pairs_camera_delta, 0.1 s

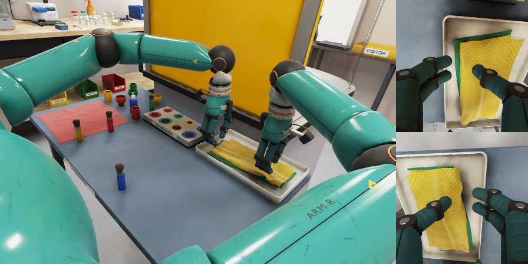R 190 80 656, 1 83 56, -70 41 -59, 28, tips 0 -23 146, 12 22 146, -12 22 147. L 59 15 757, 0 83 56, 69 -40 60, 28, tips 0 23 145, 12 -22 146, -12 -22 147. Base. Camera 470, 7 -86 -50

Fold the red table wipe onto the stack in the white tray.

R: position x=-6 y=-7 z=-14 rotation rx=-1.6 ry=-0.8 rz=+1.1 grip=+1 thumb thumb_x=+0 thumb_y=+1 thumb_z=+0 index index_x=+0 index_y=+0 index_z=+0 middle middle_x=+0 middle_y=+0 middle_z=+0 | L: position x=-6 y=-8 z=-13 rotation rx=-1.3 ry=-0.9 rz=+1.3 grip=-1 thumb thumb_x=+0 thumb_y=+0 thumb_z=+0 index index_x=+0 index_y=+0 index_z=+0 middle middle_x=+0 middle_y=+0 middle_z=+0 | base forward=+0 left=+0 turn_left=+0.0
